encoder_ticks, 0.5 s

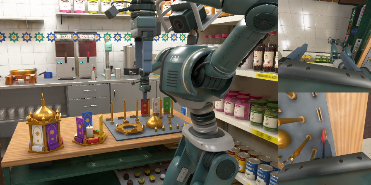R joints 72 115 -106 68 110 -64 -63, 85 -748 132, -1 0 -100, 17 -99 0, 3. L joints 9 124 20 109 133 -102 28, 305 359 484, 0 0 -100, 0 -100 0, 110. Torso joints 440. Base. Camera 429 1016 538, -17 -97 -19, -99 17 -1
2868,3360,845,2821,3305,1319,1335,3,2147,3461,2274,3294,3558,886,2365,110,440,0,0,2048

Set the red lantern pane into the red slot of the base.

2806,3427,1040,2887,3263,1186,1378,0,2147,3462,2275,3291,3560,884,2364,110,439,0,0,2048
